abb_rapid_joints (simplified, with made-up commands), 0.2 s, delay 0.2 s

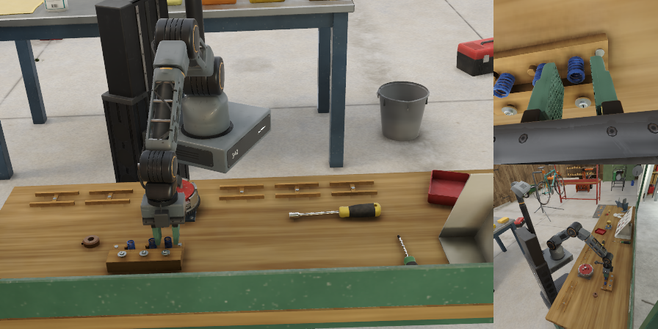R joints 70 45 87 0 48 -7, 242 -491 848, 0 -1 -100, 89 46 0, 31. Torso joints 474. Base. Camera 1025 -1490 1740, -43 76 -49, 88 47 -4
MoveAbsJ [69.6,45.1,86.8,-0.2,47.7,-7.1], v10, fine, tool0;
g_MoveTo 31.2;
Set_torso [474.2];
Set_base [0.0,0.0,0.0];

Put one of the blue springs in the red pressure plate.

g_MoveTo 0.2;
